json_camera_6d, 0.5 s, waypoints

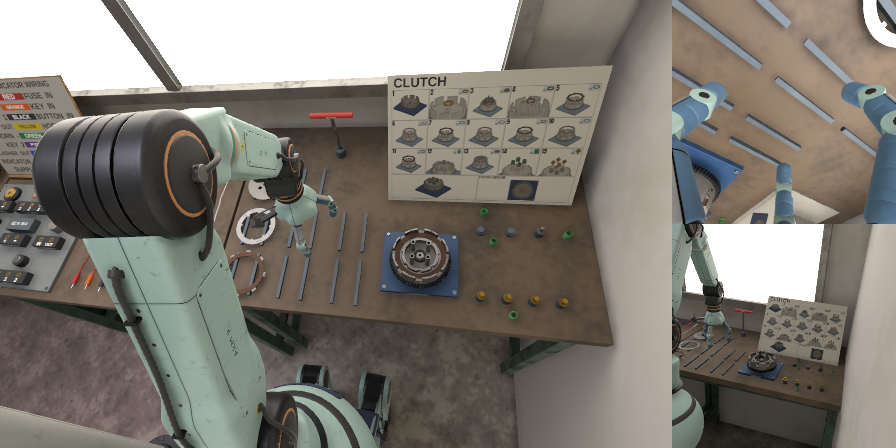R -64 7 851, 18 47 87, 0 -88 47, 113, tips 0 -65 147, 56 33 147, -56 33 147. Base. Camera 810, -18 -47 -87
{"arm": {"position": [-0.064, 0.007, 0.851], "rotation": [-0.983, 0.083, 0.161, 0.004, -0.880, 0.475], "gripper": 0.113, "thumb": [0.000, -0.065, 0.147], "index": [0.056, 0.033, 0.147], "middle": [-0.056, 0.033, 0.147]}, "base": [0.000, 0.000, 0.000]}

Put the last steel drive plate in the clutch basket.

{"arm": {"position": [-0.214, -0.010, 0.933], "rotation": [-0.981, 0.161, 0.109, -0.089, -0.870, 0.485], "gripper": 0.114, "thumb": [0.000, -0.065, 0.147], "index": [0.056, 0.033, 0.147], "middle": [-0.056, 0.033, 0.146]}, "base": [0.000, 0.000, 0.000]}
